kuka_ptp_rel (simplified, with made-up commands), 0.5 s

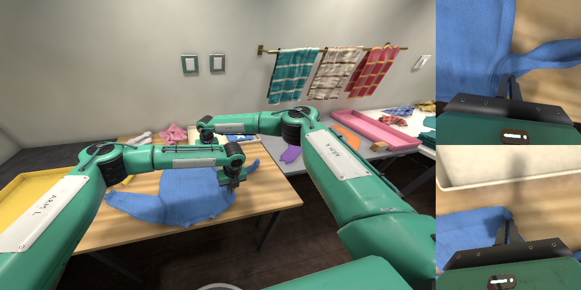R joints 93 16 -111 68 -80 72 47, 708 -83 794, 0 0 -100, 5 -100 0, 6. L joints 84 -1 -98 88 84 -81 94, 491 -149 794, 1 -1 -100, 6 -100 1, 6. Torso joints 538. Base. Head -12 38. Camera 139 -19 1341, 77 -16 -62, -21 -98 0

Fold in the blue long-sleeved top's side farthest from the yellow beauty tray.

R: PTP_REL {A1 0.77, A2 -0.55, A3 -0.58, A4 0.39, A5 -0.50, A6 0.87, A7 1.11}
R: GRIP(7.2)
L: PTP_REL {A1 0.29, A2 1.02, A3 0.92, A4 1.28, A5 0.20, A6 0.21, A7 0.52}
L: GRIP(0.9)
